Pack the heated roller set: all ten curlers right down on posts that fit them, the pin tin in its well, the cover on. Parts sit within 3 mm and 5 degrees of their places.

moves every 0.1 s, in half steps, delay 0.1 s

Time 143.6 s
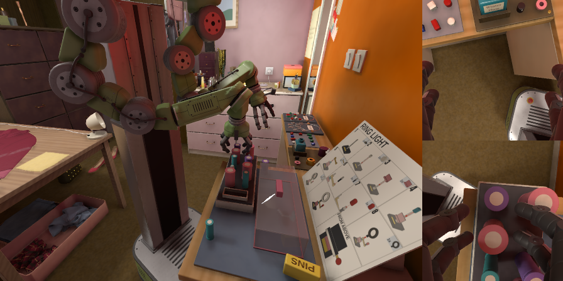C526 R523595425505593537599501486049t518467646i518532647m482532646r482468646e445545389 L565585473539591484454504411126t518574647i518426647m482426647r482574647e475554452

R525458492505508497500t500505500i500495500m500496500r500504500
R549464483509514496500i500495500r500504500
R573486479514518497500t500503499i500495499m500495499r500505499
R585514476514518497500t500512497i500482495m500482496r500518496
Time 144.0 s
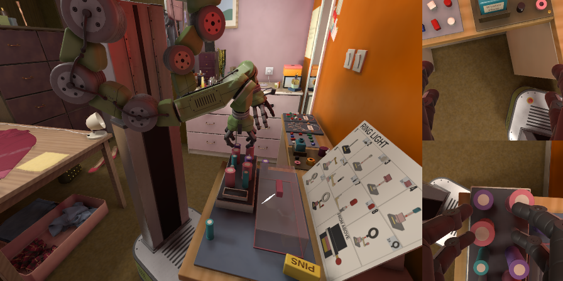C526 R531587423510591541598499479040t518472646i518528647m482529646r482472646e451543388 L565585473539591484454504411126t518574647i518426647m482426647r482574647e475554452

R588530473515520494500t500502500i500496500m500497500r500503500e554516493 Le500498500
R584534474515520494500t500509498i500488497m500488497r500512497
R559532481511516495500t500495501i500509502m500508502r500492502
R532526490507510496500t500495501
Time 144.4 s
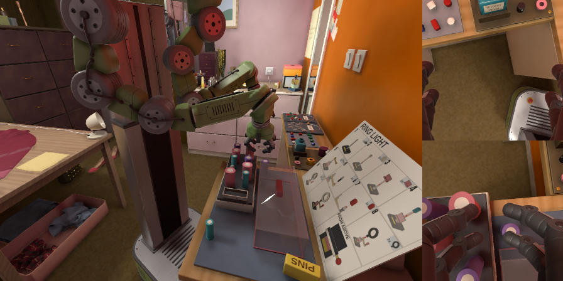C526 R550593418518585549594501465021t518480645i518517644m482518644r482483644e462545387 L565585473539591484454504411126t518574647i518426647m482426647r482574647e475554452

R511518495503506497500
Rm500504501
hold
hold
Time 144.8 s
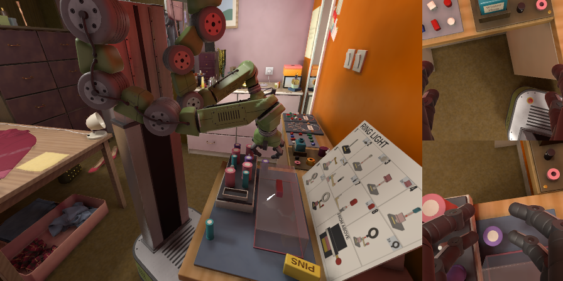C526 R553596417521584551592500462037t518473646i518526646m482526646r482474646e463546386 L565585473539591484454504411126t518574647i518426647m482426647r482574647e475554452

hold
hold
R498516500
R498532500
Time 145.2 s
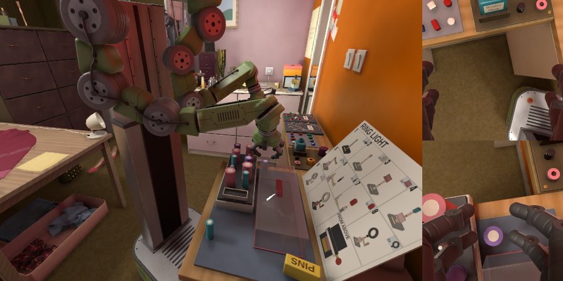C526 R553597417521584550593500462037t518473646i518527646m482527646r482474646e463546386 L565585473539591484454504411126t518574647i518426647m482426647r482574647e475554452

R498536500
R498530500
R498516500
hold
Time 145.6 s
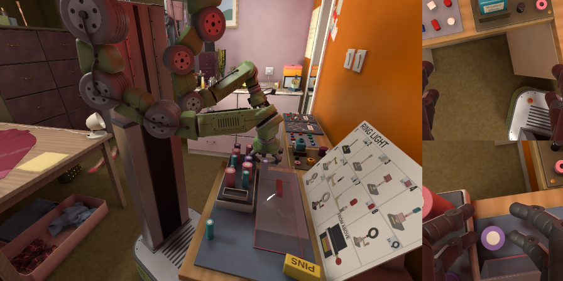C526 R553604418520584550593500462037t518473646i518527646m482527646r482474646e463548386 L565585473539591484454504411126t518574647i518426647m482426647r482574647e475554452

hold
Rt500502500i500498500m500497500r500502500
Rt500504500i500496500m500495500r500504500
Rr500504500
Rt500504500i500496500m500495500r500504500
Rt500504500i500496500r500504500
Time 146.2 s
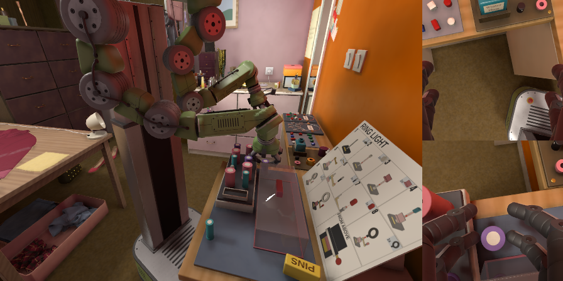C526 R553604417521584550592500462030t518477646i518523646m482522646r482477646e463548386 L565585473539591484454504411126t518574647i518426647m482426647r482574647e475554452

Ri500495499m500495499r500505499
Rt500511496i500482494m500481493r500519493
Rt500520491i500471486m500468484r500531485
R498496500t500517492m500469485
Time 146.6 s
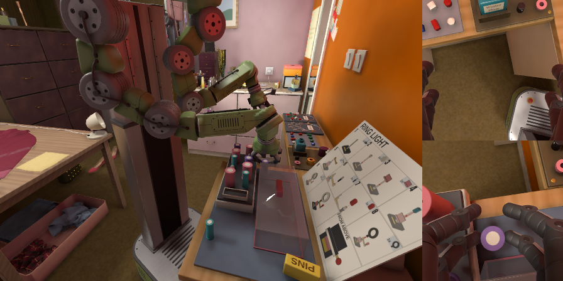C526 R553604417521584550592500462009t518486644i518511643m482520646r482480646e463548386 L565585473539591484454504411126t518574647i518426647m482426647r482574647e475554452

R498482500t500491504i500514506m500500501r500500501
R498464500
R498436500500502500500m500500501
R494414500500504500500
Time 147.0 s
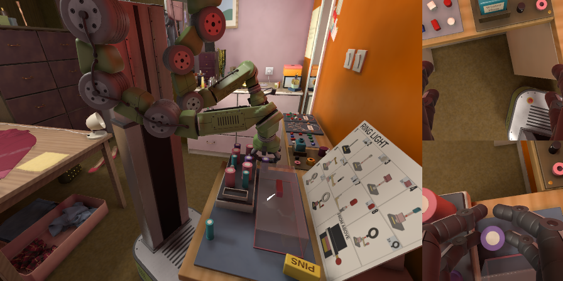C526 R553600418521584550592500462012t518485645i518513644m482521647r482479647e463547386 L565585473539591484454504411126t518574647i518426647m482426647r482574647e475554452

R482408492500510500500r500503500
R469414485500514500500m500497499
R448434476500516500500
R428458467500518500500r500503499
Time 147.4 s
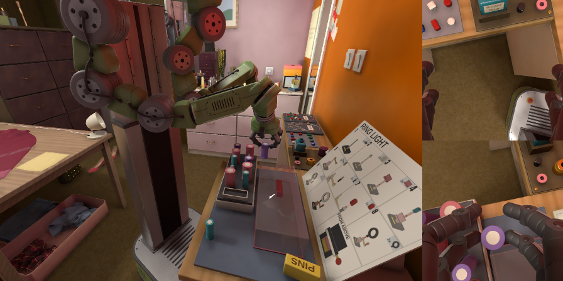C526 R549579415526584548589499454022t518481646i518519646m482521647r482479647e455542386 L565585473539591484454504411126t518574647i518426647m482426647r482574647e475554452

R416482462500518500500m500496499r500504499e411508498
R411500459500516502500e407512501
R411510459500516502500r500504499e406508505
R416512462500516502500
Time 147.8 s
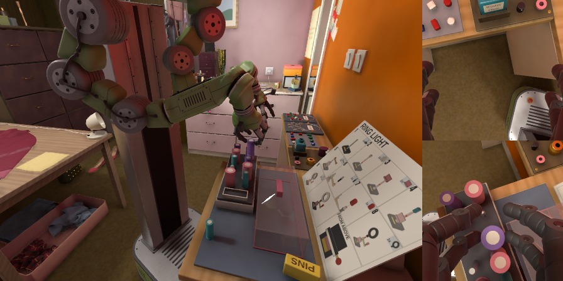C526 R531576407532584544582499443022t518481646i518519646m482521647r482479647e434544386 L565585473539591484454504411126t518574647i518426647m482426647r482574647e475554452

R435510471500514502500m500495498r500505498
R456508480500508502500
R479504489
hold
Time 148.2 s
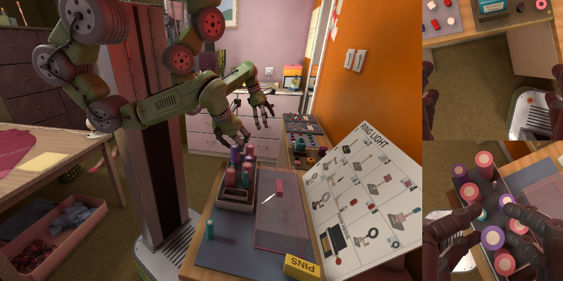C526 R518578401535584542577500436022t518481646i518519646m482521647r482479647e423543388 L565585473539591484454504411126t518574647i518426647m482426647r482574647e475554452

R500502500m500494498r500505498
R498502500500502500500r500506498
hold
R498500500500500500500
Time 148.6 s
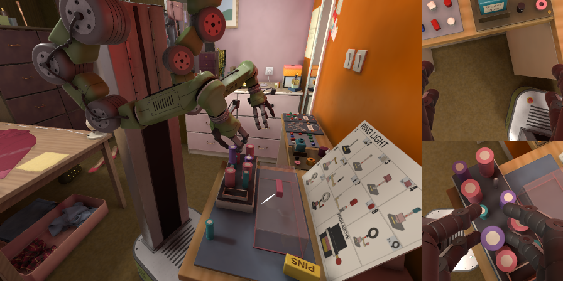C526 R518578401535584542576500435022t518481646i518519646m482520646r482479647e422543388 L565585473539591484454504411126t518574647i518426647m482426647r482574647e475554452

hold
hold
R500508500m500493498
R502520500r500507498
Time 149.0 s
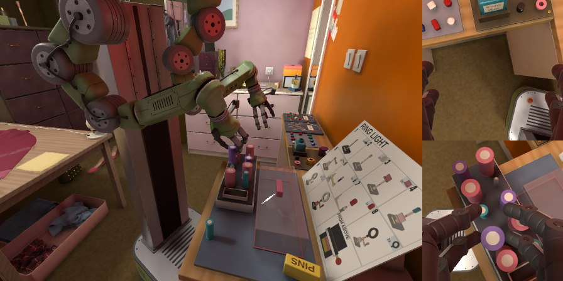C526 R518578401535584542576500435022t518481646i518519646m482520646r482479647e422543388 L565585473539591484454504411126t518574647i518426647m482426647r482574647e475554452

R502526500
R500530500
R500544500
R500556500m500492498r500508498
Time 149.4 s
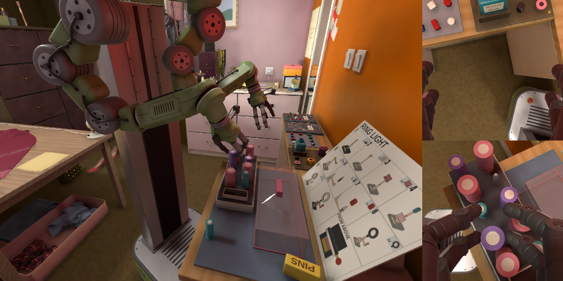C526 R519584401535584542576500435022t518481646i518519646m482520646r482479647e422545388 L565585473539591484454504411126t518574647i518426647m482426647r482574647e475554452

R498550499m500492498
R500532498t500496500i500504500m500496499r500504499
R500516500t500490500i500509500m500503499r500498499
Ri500509500m500505499r500496499
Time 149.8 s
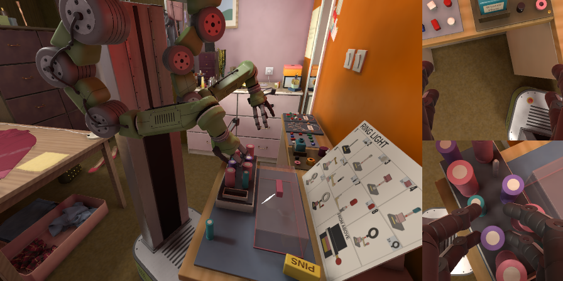C526 R519594400535584542576500436026t518479646i518521647m482521647r482479647e421548388 L565585473539591484454504411126t518574647i518426647m482426647r482574647e475554452

R498500500m500506499r500495499
Rm500506500r500494500
Rm500504501r500495501
Rm500503501
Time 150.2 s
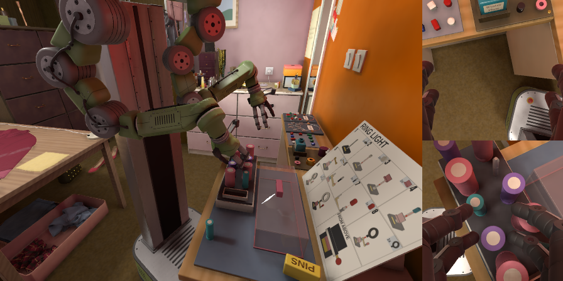C526 R519595400535584542576500435042t518471646i518529647m482527646r482474646e421548388 L565585473539591484454504411126t518574647i518426647m482426647r482574647e475554452

hold
hold
R500486500
R499470496500502500500t500502500i500497500m500497500r500503500
R493456481499512502500t500504500i500495500m500495500r500505500
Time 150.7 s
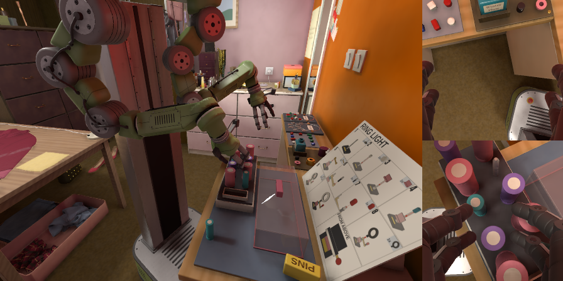C526 R519592400536584542576500435042t518471646i518529647m482529647r482472647e421547388 L565585473539591484454504411126t518574647i518426647m482426647r482574647e475554452

R486450460496526507500
R477476436495544512500i500495499m500495499r500505499
R473506416493560512500t500512497i500483495m500483495r500518495
R471518408492566510500t500502500i500497499m500497499r500503499
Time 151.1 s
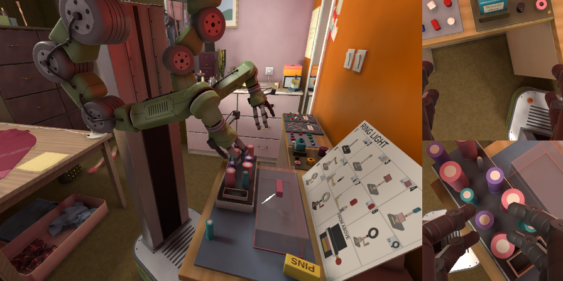C526 R515586389539587530558502418031t518475646i518523646m482523646r482478646e416543391 L565585473539591484454504411126t518574647i518426647m482426647r482574647e475554452

R470520406494568508500t500499501i500504501m500504501r500496501
R468522407495570503500t500495502
R466524407494570500500
R466522406493568496500i500502501m500502501
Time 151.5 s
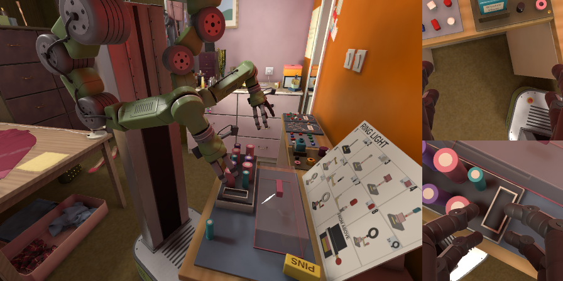C526 R509590368544590505510501400030t518477647i518523646m482523646r482478646e410542396 L565585473539591484454504411126t518574647i518426647m482426647r482574647e475554452

R466520406494568493500
R465520410495568489500
R466518416495562487500
R474514437495546489500
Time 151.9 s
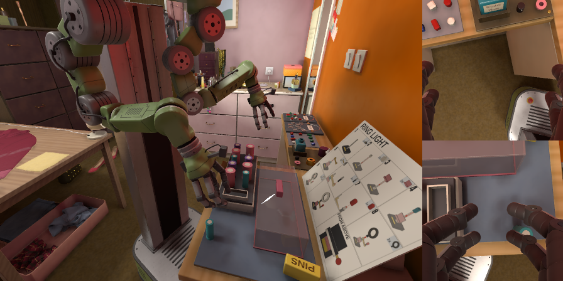C526 R501595348546587480461499408031t518477647i518524647m482524647r482477646e408543402 L565585473539591484454504411126t518574647i518426647m482426647r482574647e475554452

R483508459496530493500
R493504481497514495500
hold
hold
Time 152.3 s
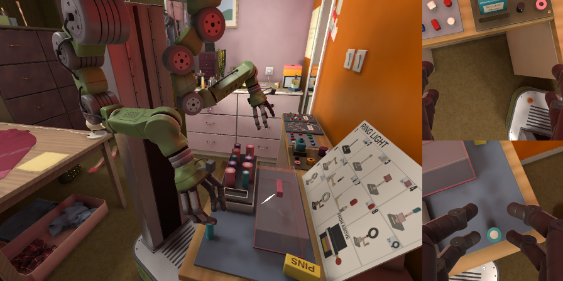C526 R498596340546584470444500417031t518477647i518524647m482524647r482477646e408543404 L565585473539591484454504411126t518574647i518426647m482426647r482574647e475554452

R500500500
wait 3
R502500500
hold
R500500500
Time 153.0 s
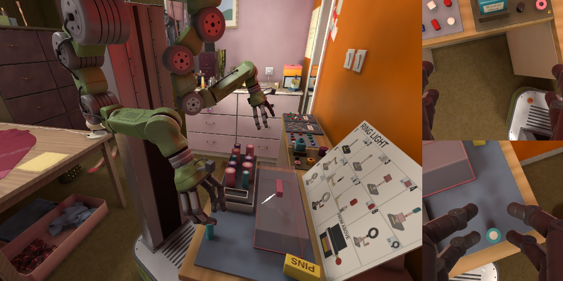C526 R499596340546584469444500417031t518477647i518524647m482524647r482477646e408544404 L565585473539591484454504411126t518574647i518426647m482426647r482574647e475554452

hold
hold
R498516500500500502500
R498534500502502501500e502522500 Le500498500
R498536500
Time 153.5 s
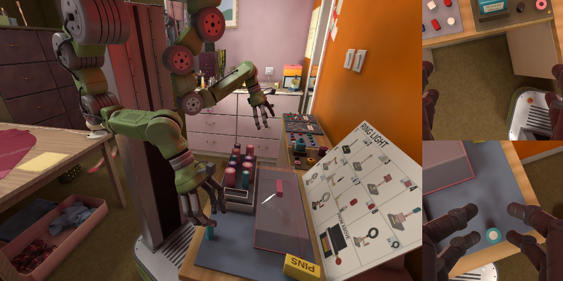C526 R498600340545584470444500417031t518477647i518524647m482524647r482477646e408546404 L565585473539591484454504411126t518574647i518426647m482426647r482574647e475554452

R500530500500500500500
R500516500
hold
hold
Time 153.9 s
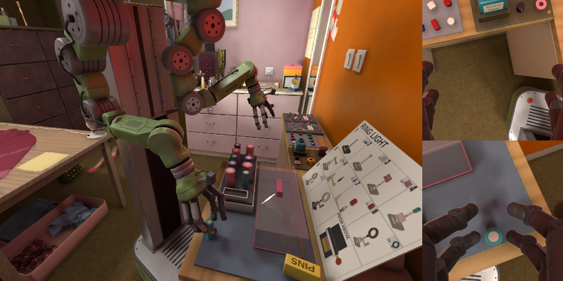C526 R498604340545584470444500417031t518477647i518524647m482524647r482477646e408547404 L565585473539591484454504411126t518574647i518426647m482426647r482574647e475554452

Rt500503500i500497500m500497500r500502500
R500500500t500505500i500495500m500495500r500504500
Rt500505500i500495500m500495500
Rt500505500i500495500m500495500r500504500
Rt500501500i500498500m500498500r500501500
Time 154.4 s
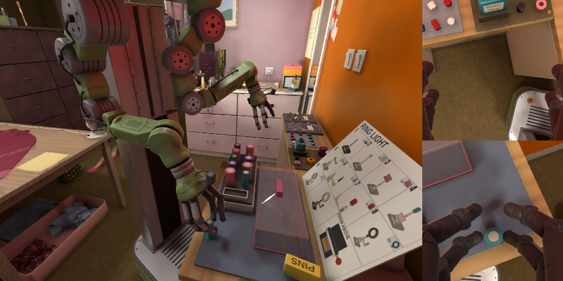C526 R498604340545584470444500417022t518482647i518520647m482519647r482480646e408547404 L565585473539591484454504411126t518574647i518426647m482426647r482574647e475554452

Rt500507497i500489496m500489496r500510497
R500496500t500514494i500480491m500480491r500520492
R500480500t500515493i500478490m500477489r500523490
R500460500t500508497i500488495m500480492r500520492
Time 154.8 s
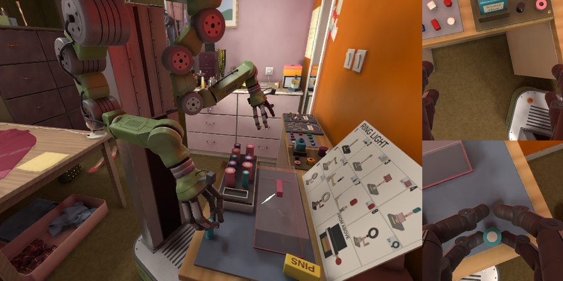C526 R498603340545584470444500417000t518492643i518506642m482516645r482483646e408547404 L565585473539591484454504411126t518574647i518426647m482426647r482574647e475554452

R500434502500496500500t500491504i500512505m500501501r500501501
R506410509500492500500m500501502
R515412527500482500500r500501501
R525426549500472500500r500502500
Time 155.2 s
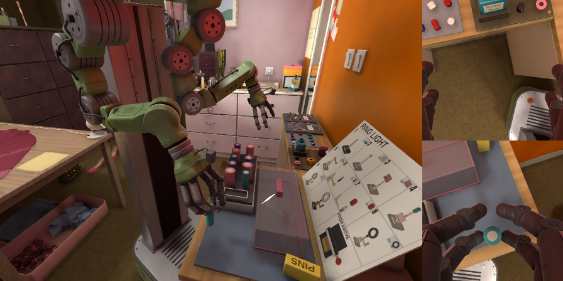C526 R500585342547584473450500414014t518485646i518515646m482518647r482482647e408543403 L565585473539591484454504411126t518574647i518426647m482426647r482574647e475554452

R534450568502468500500
R543474580502466500500r500503499
R547488587500464500500m500498499
R546494592500464500500m500497499
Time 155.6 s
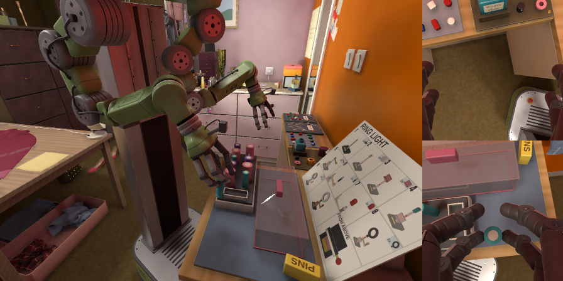C526 R509578359552584485473500404016t518484646i518516646m482518648r482483647e406542397 L565585473539591484454504411126t518574647i518426647m482426647r482574647e475554452

R545496590502464500500r500503499
R545496590502462500500
R545496590502462500500m500496498
R546496592502464500500r500504499
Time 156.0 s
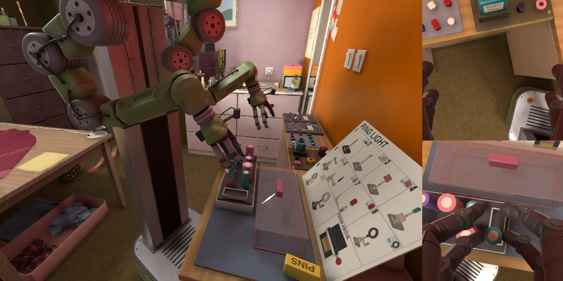C526 R517577377554584498496500400016t518484646i518516646m482518647r482483647e409543391 L565585473539591484454504411126t518574647i518426647m482426647r482574647e475554452

R546494592502464500500
R545496590502464500500m500496499
R545496590502464500500
R545496590502464500500
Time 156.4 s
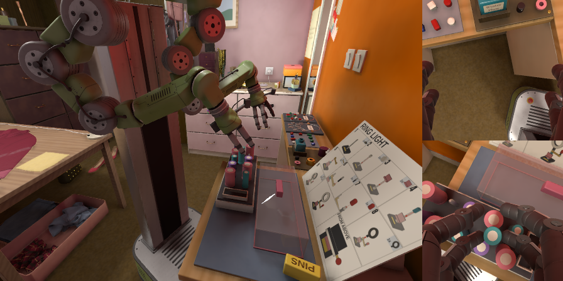C526 R529576399552584514526500403016t518484646i518516646m482517647r482483647e422544386 L565585473539591484454504411126t518574647i518426647m482426647r482574647e475554452

R545496590502464500500m500495498r500505498
R543500586502464500500
R531508566502472500500
R519514541502480500500m500495499
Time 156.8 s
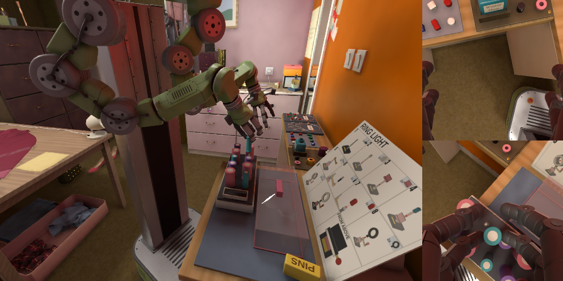C526 R537576417547584526548500412016t518484646i518516646m482517646r482483647e435545387 L565585473539591484454504411126t518574647i518426647m482426647r482574647e475554452

R507512519
R501504504
Rr500505498
Rm500494498
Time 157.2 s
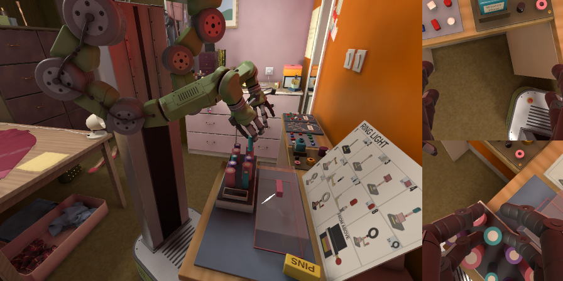C526 R538578420546584529552501415016t518484646i518516646m482517647r482483647e436545387 L565585473539591484454504411126t518574647i518426647m482426647r482574647e475554452

Rr500506498
hold
R498504500m500493498
R498514499
R496522499
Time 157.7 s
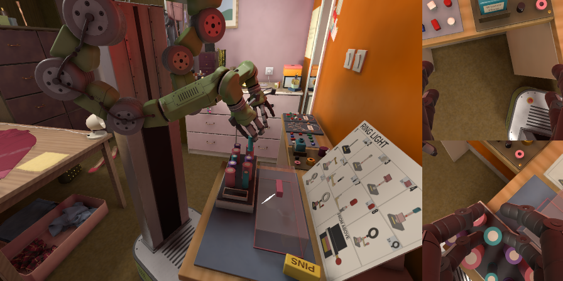C526 R538579420546584529552501415016t518484646i518516646m482517647r482483646e436546387 L565585473539591484454504411126t518574647i518426647m482426647r482574647e475554452

R498526499r500506499
R498538499
R498554500m500493498
R498556500r500507498
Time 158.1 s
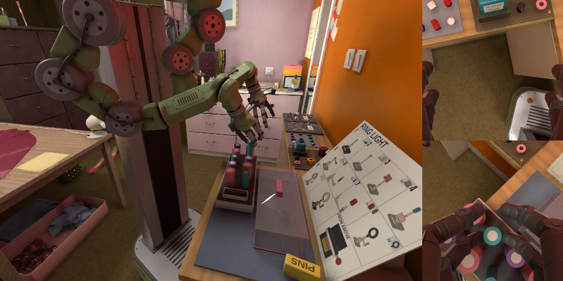C526 R538586419546584529552501415016t518484646i518516646m482517647r482483647e435548387 L565585473539591484454504411126t518574647i518426647m482426647r482574647e475554452

R498542499
R498526499t500494500i500506500m500499498r500501498
Rt500490500i500510500m500505498r500496498
Rm500506498r500494498
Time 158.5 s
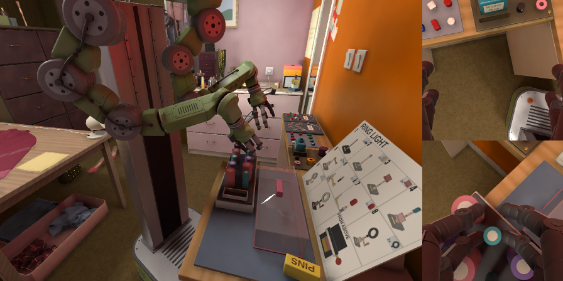C526 R538595419546584529552501415022t518481647i518519646m482517646r482482646e434550387 L565585473539591484454504411126t518574647i518426647m482426647r482574647e475554452

Rm500507499r500493499
Rt500499500m500506501r500495501
Rr500497501
Rr500498501
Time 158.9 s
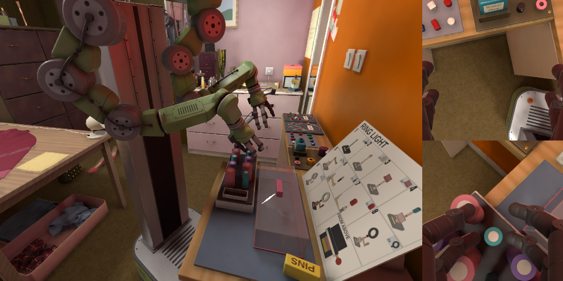C526 R538595419546584529552501415036t518474647i518526646m482525646r482475646e434550387 L565585473539591484454504411126t518574647i518426647m482426647r482574647e475554452

Rm500501501
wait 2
R500480500
R499462494t500497500i500503500m500503500r500496500
R500454469496496501500t500491500i500509500m500508500r500491500
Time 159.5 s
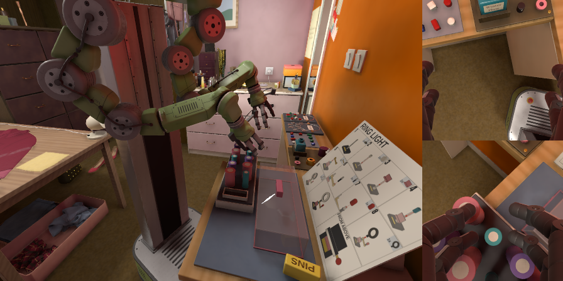C526 R538590419546584529552501415037t518474647i518527646m482527647r482474646e434549387 L565585473539591484454504411126t518574647i518426647m482426647r482574647e475554452

R503454439493494504500t500486500i500514500m500514500r500486500
R505474416491492506500t500483500i500517500m500517500r500483500
R506498403488490509500t500485500i500515500m500516500r500484500
R507508397486488510500i500510500
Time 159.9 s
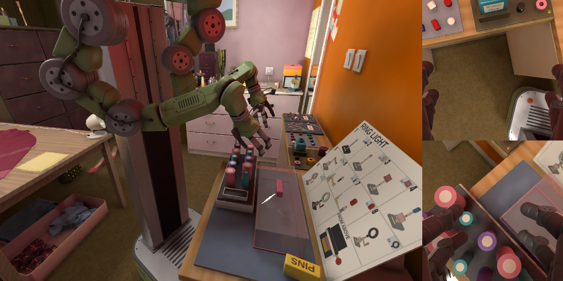C526 R539585402541587526558498418073t518455647i518544646m482544647r482456646e438546386 L565585473539591484454504411126t518574647i518426647m482426647r482574647e475554452

R509508397486488510500
R507508399486488510500
R507508399484486510500
R507508399484486510500
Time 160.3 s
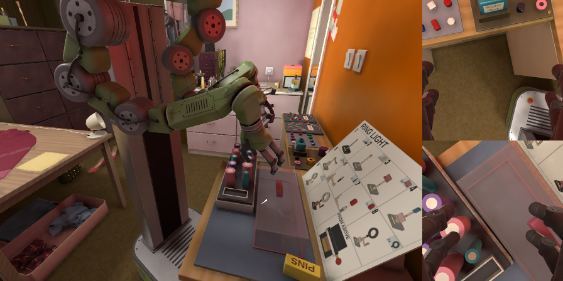C526 R540587382533592522565495424081t518451647i518548646m482549647r482451646e444544384 L565585473539591484454504411126t518574647i518426647m482426647r482574647e475554452

R507506399486488510500
R507506399486486510500
R507508399486486510500
R507508399486486512500
